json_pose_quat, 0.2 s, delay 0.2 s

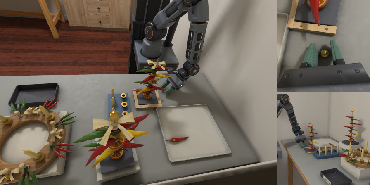R 403 30 823, 24 -67 -71, -94 -34 0, 34. Base. Camera 854 -262 1392, -59 18 -78, 13 98 13
{"arm": {"position": [0.403, 0.030, 0.823], "rotation": [0.219, 0.755, -0.533, 0.314], "gripper": 0.034}, "base": [0.000, 0.000, 0.000]}

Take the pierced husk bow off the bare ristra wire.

{"arm": {"position": [0.403, 0.030, 0.841], "rotation": [0.222, 0.750, -0.540, 0.312]}}
